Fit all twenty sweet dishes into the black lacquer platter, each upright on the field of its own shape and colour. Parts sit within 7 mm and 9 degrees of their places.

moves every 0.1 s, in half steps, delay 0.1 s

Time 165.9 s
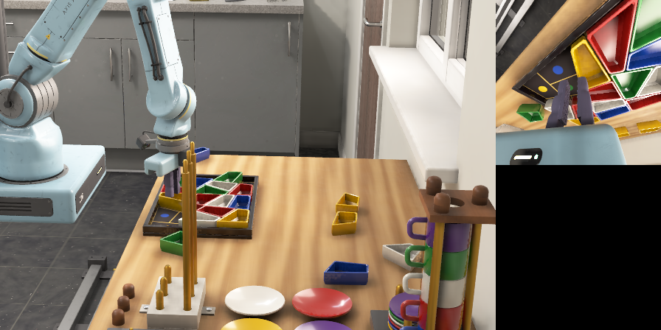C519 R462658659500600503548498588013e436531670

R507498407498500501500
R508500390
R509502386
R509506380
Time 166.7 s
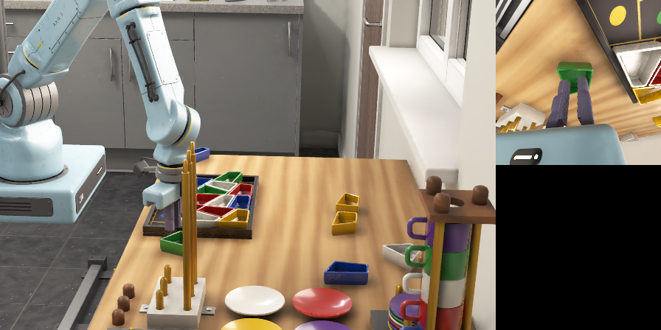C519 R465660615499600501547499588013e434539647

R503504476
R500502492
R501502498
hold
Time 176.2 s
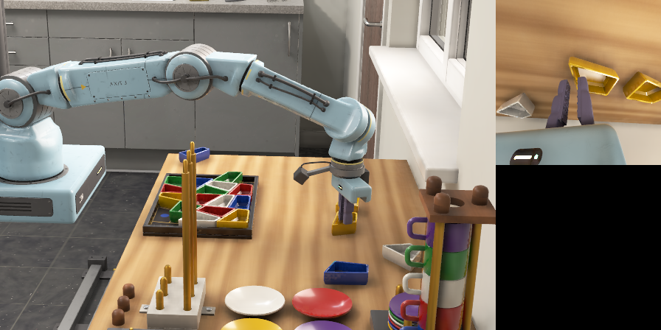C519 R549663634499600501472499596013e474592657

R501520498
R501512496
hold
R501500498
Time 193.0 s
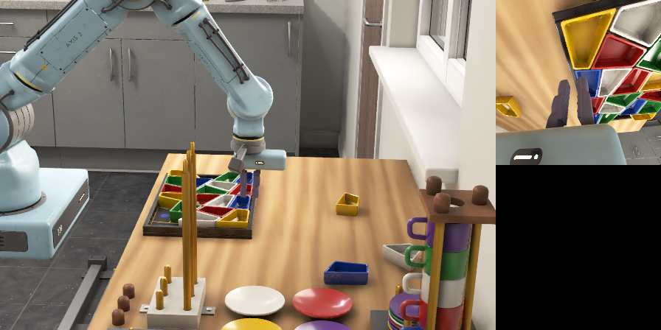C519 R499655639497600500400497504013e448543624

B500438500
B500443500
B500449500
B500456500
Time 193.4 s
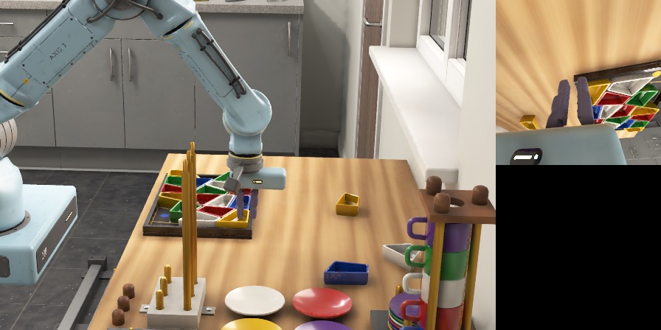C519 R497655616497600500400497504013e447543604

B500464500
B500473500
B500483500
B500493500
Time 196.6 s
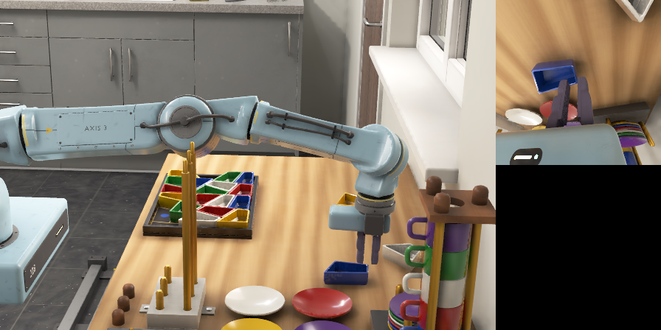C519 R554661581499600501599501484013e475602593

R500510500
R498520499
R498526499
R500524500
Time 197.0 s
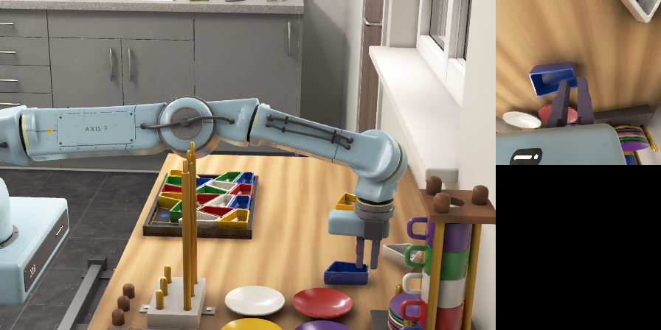C519 R554664581499600501599501484013e475603594

R498520501
R498510501
R498502501
hold
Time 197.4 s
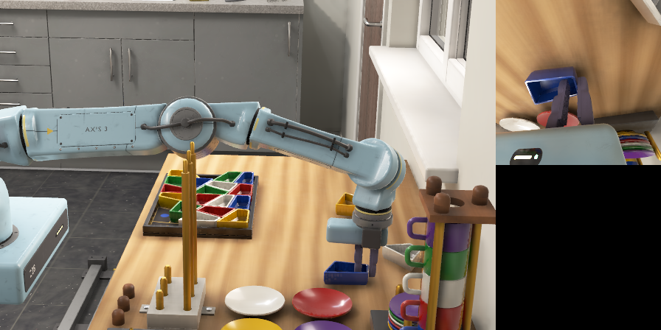C519 R554667581499600501599501484013e475603594

hold
R499500502500500500487
hold
R500500500
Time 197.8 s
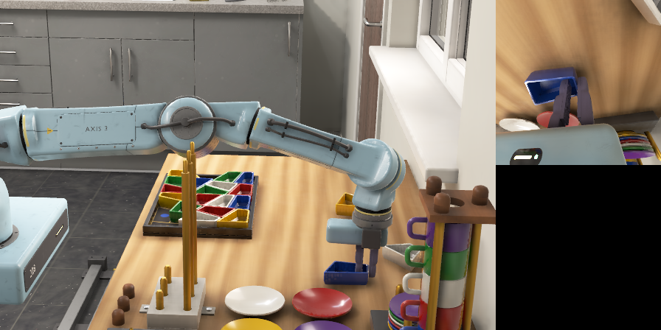C519 R554667581499600501599501484007e475603595

hold
hold
hold
R500484500
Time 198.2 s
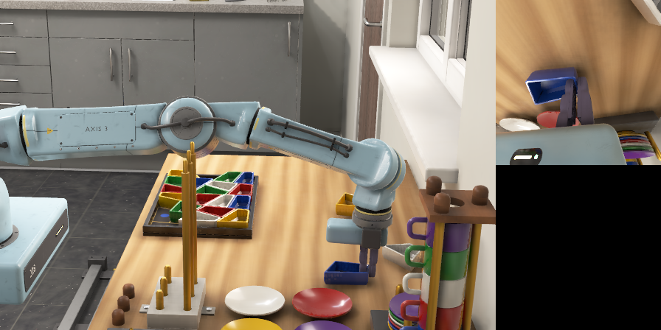C519 R554667581499600501599501484004e475603594

R500468500
R498456499
R496458501500496500500
R488460507500484500500
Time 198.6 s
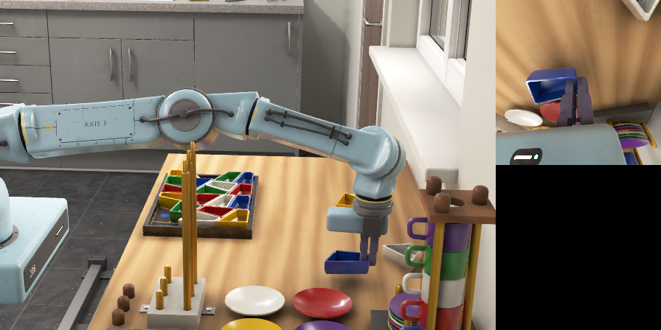C519 R553660581499600501599501485004e474599595

R477470516500468500500
R464482525500450500500
R452490530498436501500
R445496534498426501500
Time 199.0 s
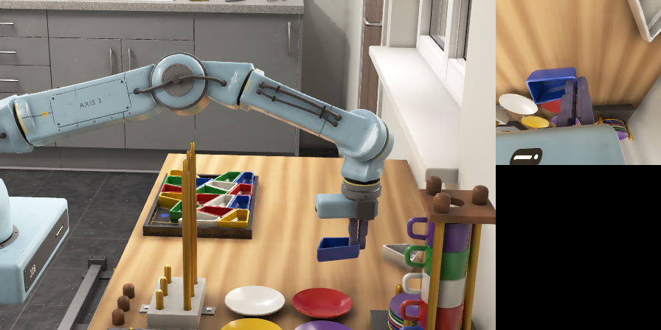C519 R547655585499600501599500514003e471585600

R437498541499414502500
R430498543499408502500
R429500545499406502500
R429500545500404500500
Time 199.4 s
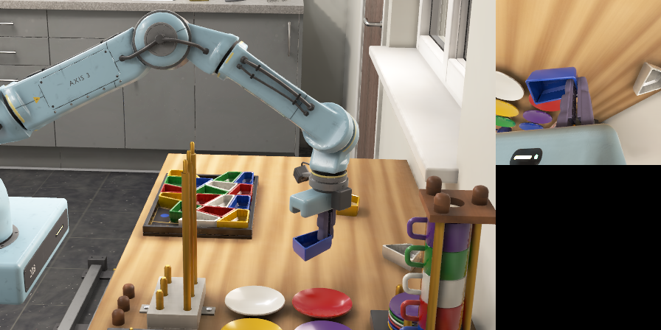C519 R533654594499600500570501572003e464567605

R432500543500406500500
R429498545498404499500
R429500545498406501500
R430500543498408501500
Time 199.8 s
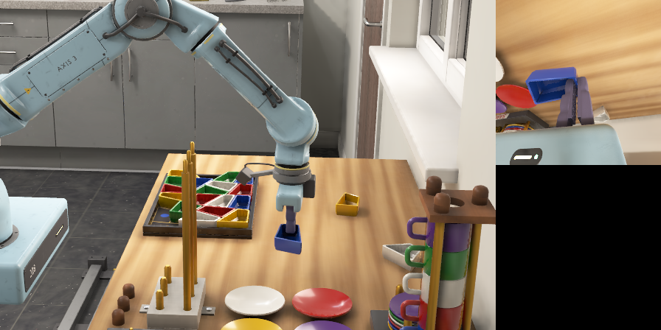C519 R518654604500600499505501600003e455553604

R430500543500404500500
R432498543500406500500
R431498545500406500500
R429500545500406500500
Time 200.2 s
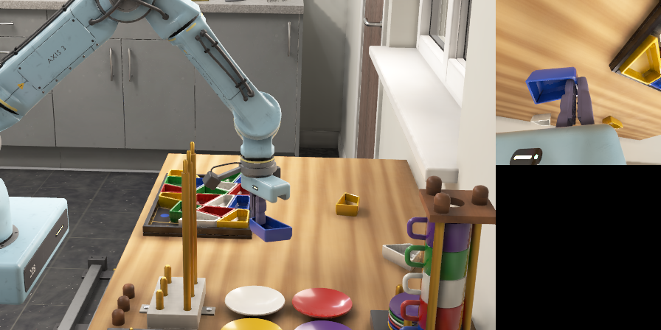C519 R502654613501600499438501579003e448545603

R429500545500406500500
R429500545500404500500
R429500545498404499500
R432500543498406499500
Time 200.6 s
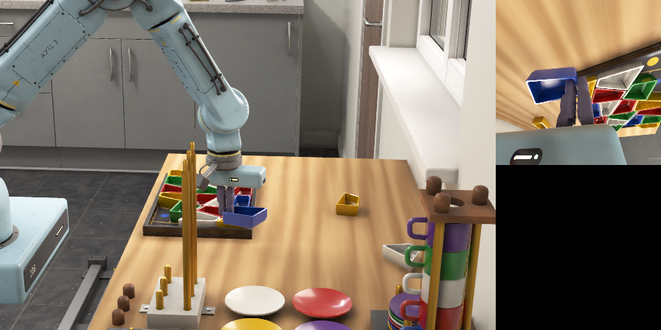C519 R487654622502600500402502518003e443539601

R429500545499406502500
R432500543499408502500
R432500543500408500500
R431502545502406501500
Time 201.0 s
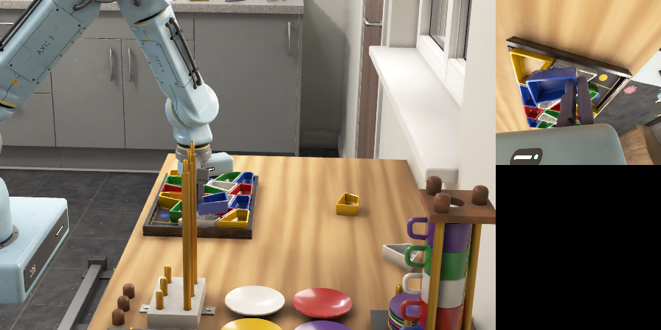C519 R472655632501600500414501449003e439535601

R430504543500408500500
R437506539500416500500
R449506535500432500500
R466506524502454501500
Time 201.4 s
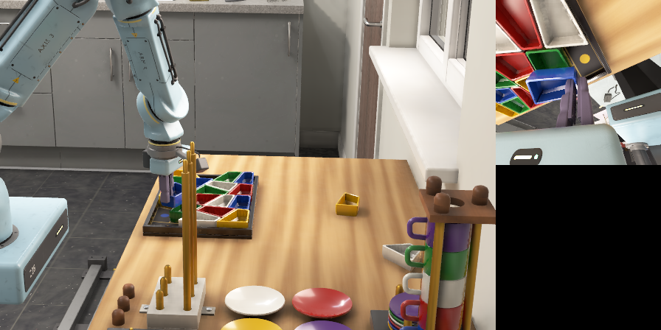C519 R458655641501600501464501407003e436534604

R480504511500474500500
R493502504500490500500
hold
hold
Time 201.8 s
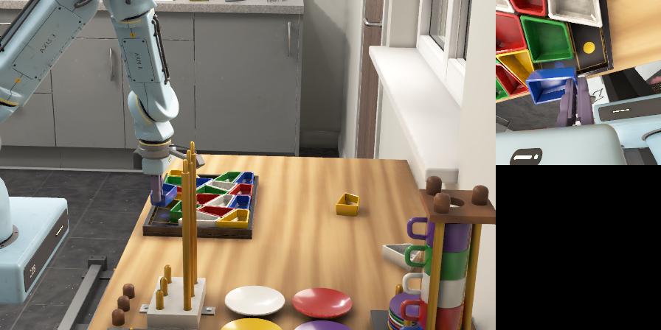C519 R454656643500600502481502402003e437534606

R500500500500500500500
R500502500
R502506501
R502510501500498500500
R500512500
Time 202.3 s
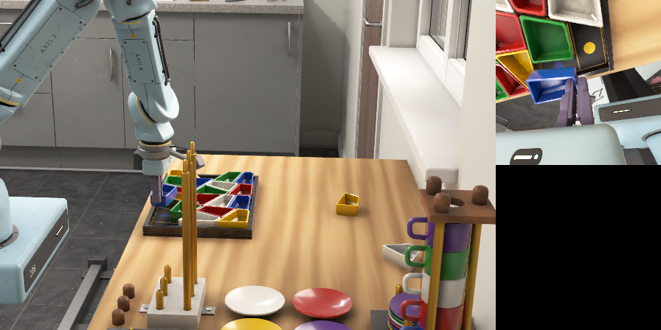C519 R454657643500600501481501402003e437535606

R500512500500500500500
R504510501
R506508502
R504506501
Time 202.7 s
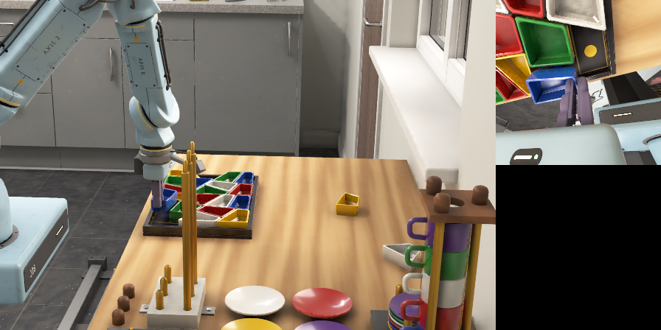C519 R454659643500600501482501402003e439536608

R502508501
R502510501
R500510500
R500510500
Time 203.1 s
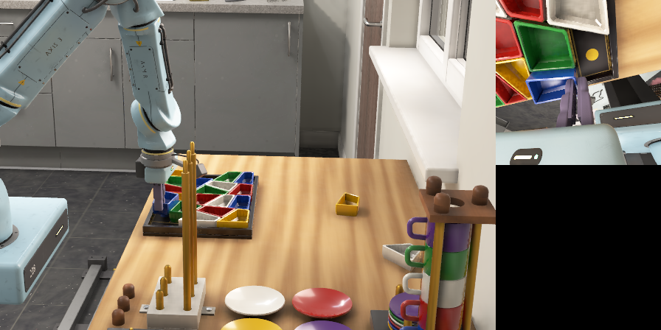C519 R455661643500600501482501402003e440537609

R500512500
R500512500
R500508500
R501506498
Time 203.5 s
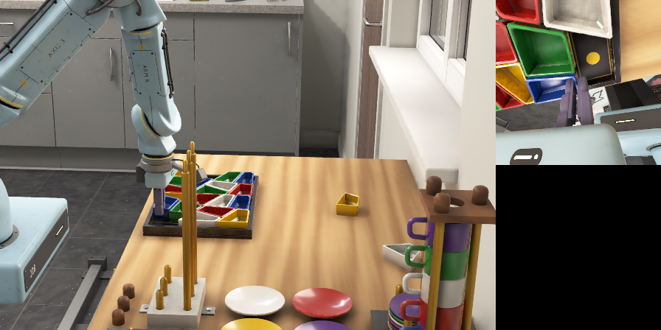C519 R455664643500600501482501402003e441539611

hold
R500500500500500500510
R499500502500500500507
hold
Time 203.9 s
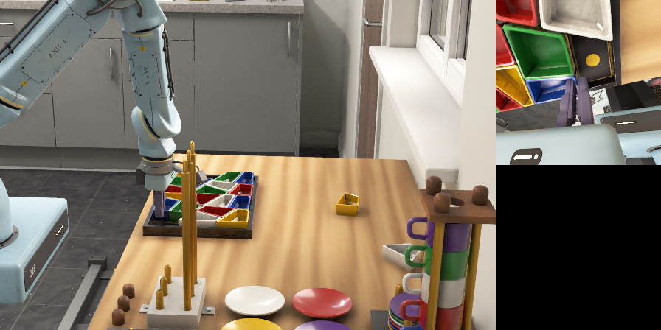C519 R455665643500600501482501402005e442539611

hold
hold
hold
R499490498
R499478496
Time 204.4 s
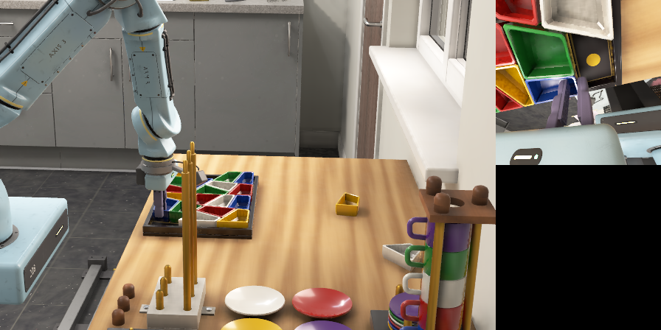C519 R455665643500600501482501402013e442539611

R502472494
R505474497
R522478504499500498500
R544486506499500496500
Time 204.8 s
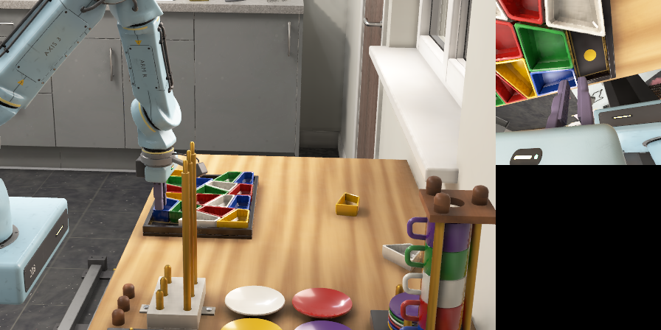C519 R455660643500600502482502402013e439536607

R574494510498502493500
R600498513498502491500
R617500518497500489500
R626500516497500489500
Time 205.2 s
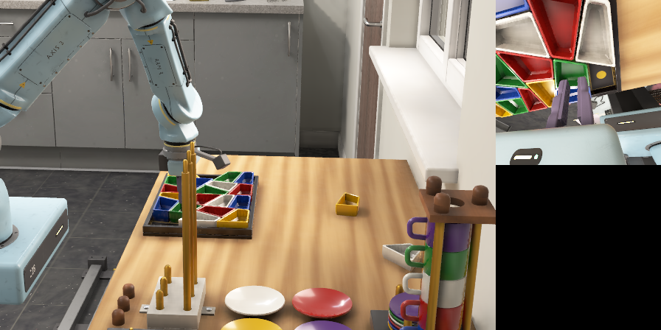C519 R470657645505600500481501402013e443539605

R628500517497500487500
R630500518497500487500
R628500519496500486500
R628500517496502486500
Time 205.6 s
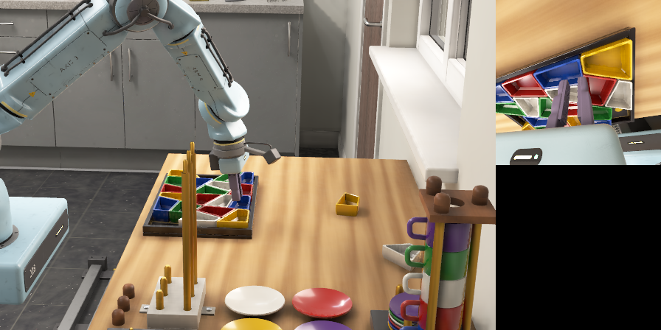C519 R498658649513599498481501402013e452549607

R630500518497502487500
R628500519497500487500
R622504517496500486500
R615506518496500486500
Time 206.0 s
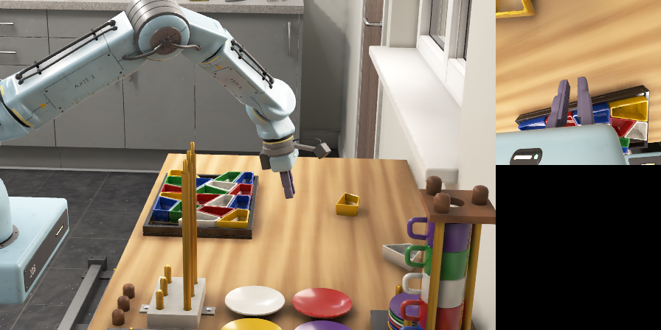C519 R526658653522597496480500402013e461563612

R604508514497500489500
R588510512498500491500
R560508508498500493500
R534506505
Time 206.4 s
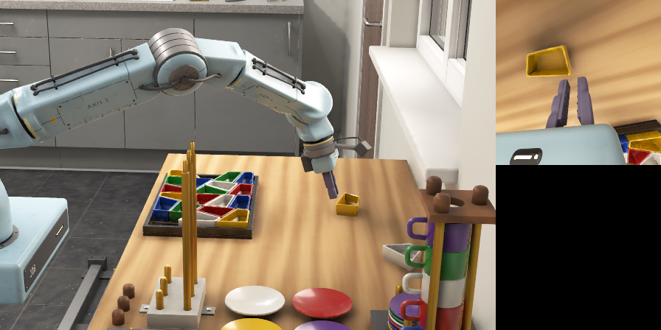C519 R548659656529595494480500402013e468581620

R513502504
R504502501501498498500
hold
hold
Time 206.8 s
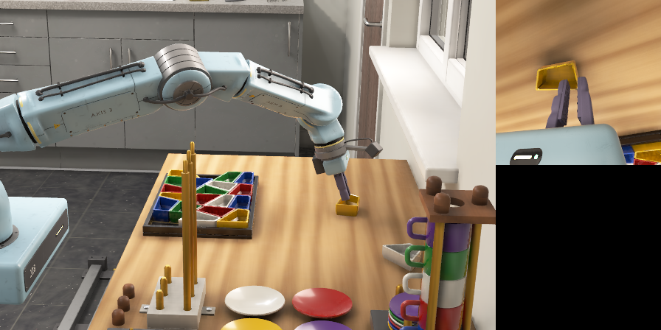C519 R552660657531595493480499402013e469587622

R499510502
R499520502
R500524500
R500522500
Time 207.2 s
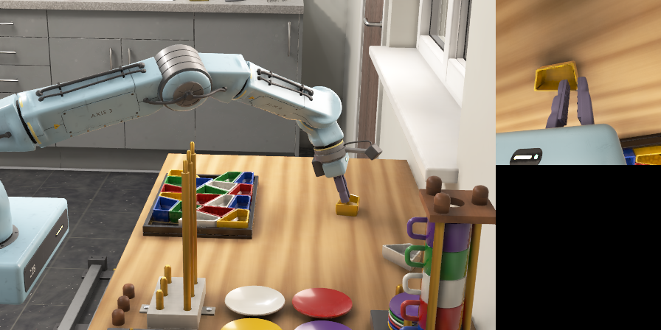C519 R552662657531595493480499402013e469588622

R501516502
R501510504500498500500
hold
hold
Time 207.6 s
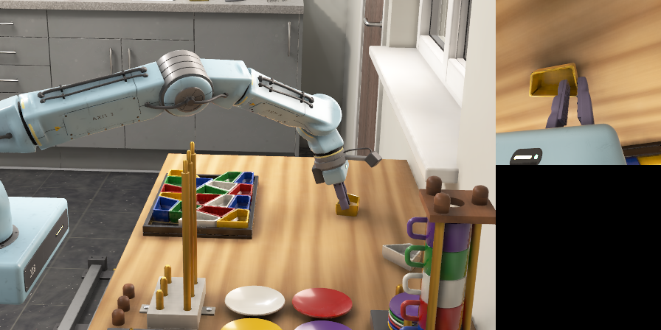C519 R552666658531595493481499402013e470590623

R500500500500500500487
hold
hold
hold
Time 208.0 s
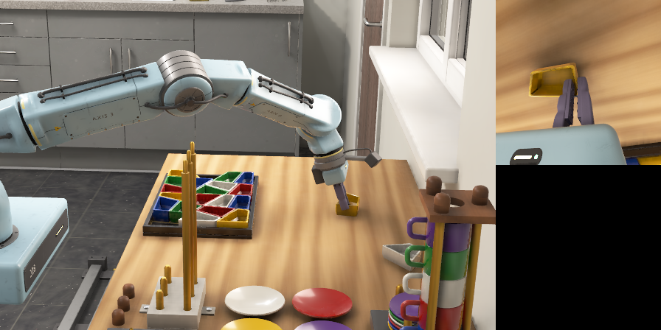C519 R552666658531595493481499402004e470590623

hold
hold
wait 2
R500484500
R500466500
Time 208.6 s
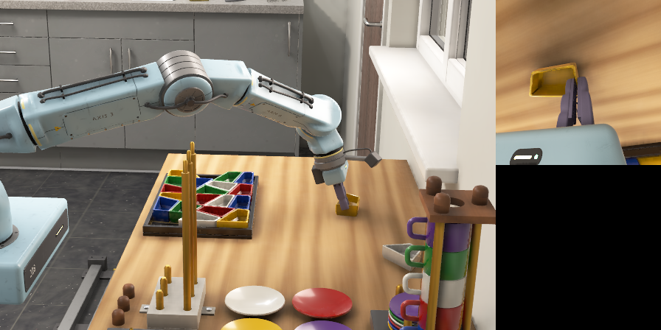C519 R552666658531595494481499402003e470589623

R500456500
R496456501500502500500
R480460497500510500500
R460470493500516500500
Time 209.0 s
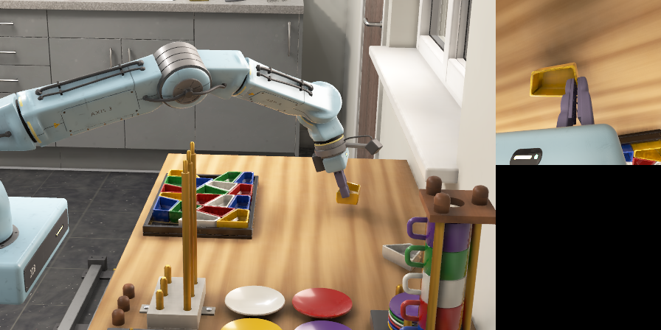C519 R552658658531595493481499402003e468585622

R435482488500526500500
R413492484502534501500
R397496484502540499500
R388500479500544500500e454420502
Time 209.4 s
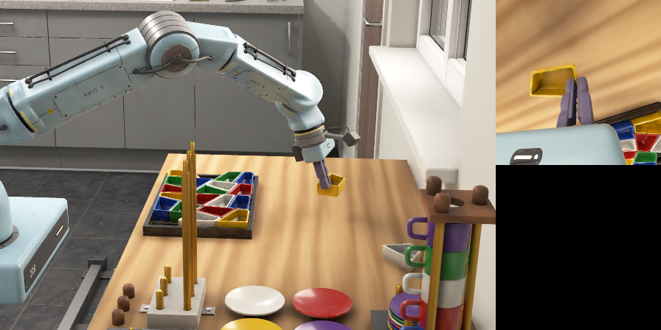C519 R539653655530595488463500407003e463569621

R383500480500546500500
R383500480500546500500
R381500479500548500500
R381500479500548500500
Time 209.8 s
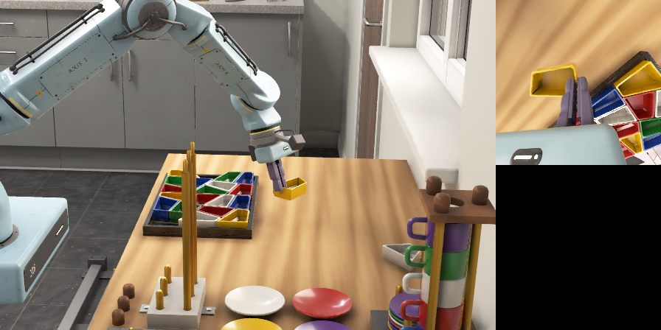C519 R514653650525594479434501425003e452553622

R381500479500548500500
R381502481500548500500
R381502481499548502500
R381502479499548502500
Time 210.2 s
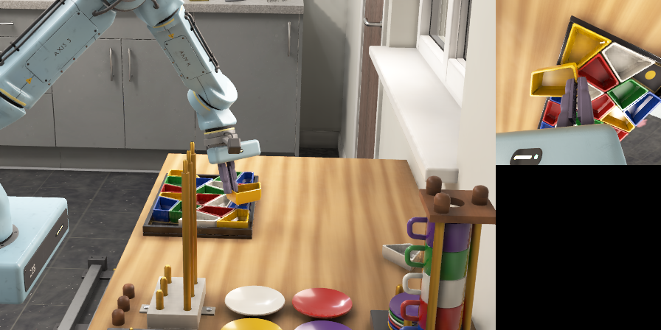C519 R488653645517594471412502453003e441542626

R383502480500546500500
R385504480500546500500
R397506484500540500500
R416508487500534500500
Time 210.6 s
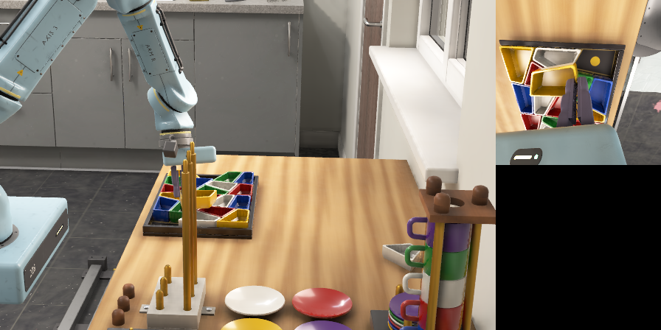C519 R463654640506594467401502486003e431535628

R444506493499522502500
R472504496499512502500
R490502499
hold
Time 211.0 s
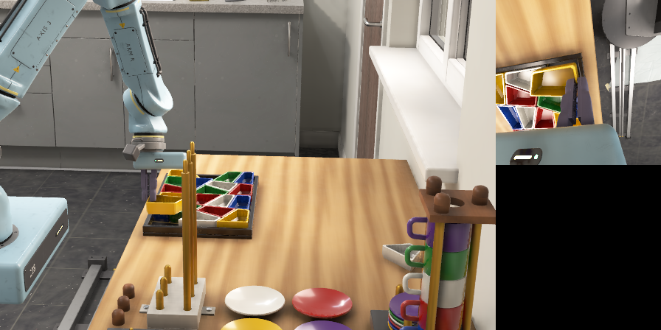C519 R449655638500594466400501504003e427532629

hold
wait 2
R500502500
R500504500
R500508500
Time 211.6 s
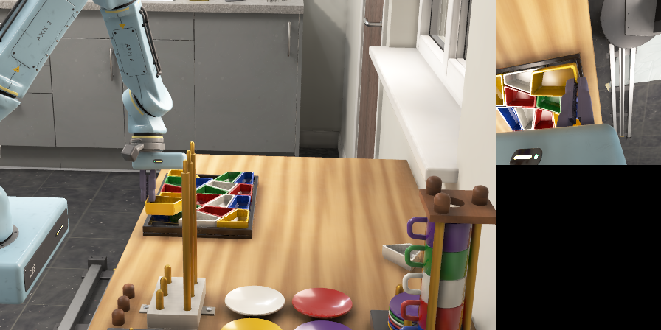C519 R449655638500594466400501505003e428533629

R500510500
R500512500
R504510501
R506508502
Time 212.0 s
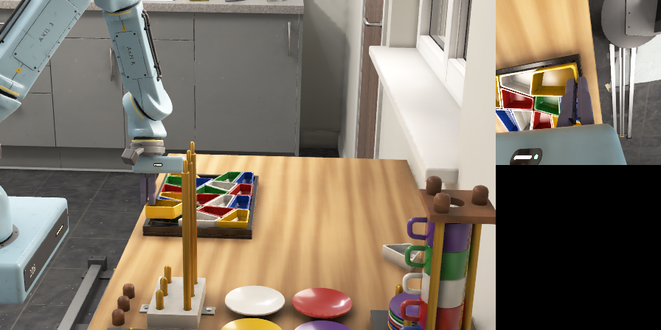C519 R449657638500594466400501505003e429534630

R508508502
R508508502
R504508501
R500508500
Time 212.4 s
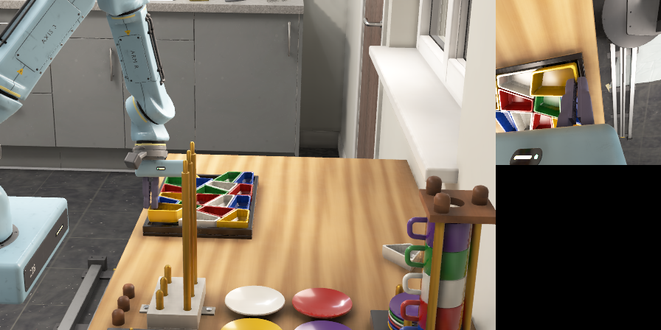C519 R451659638500594466400501505003e431536631

R500510500
R500512500
R499512502
R498510501
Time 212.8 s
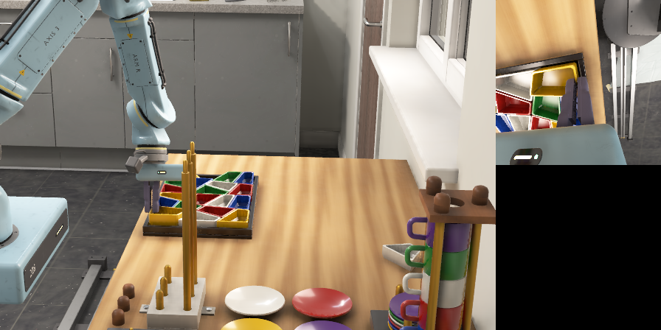C519 R451661638500594466400501505003e432537633

R500508500
R501506498
hold
R500502500500500500510
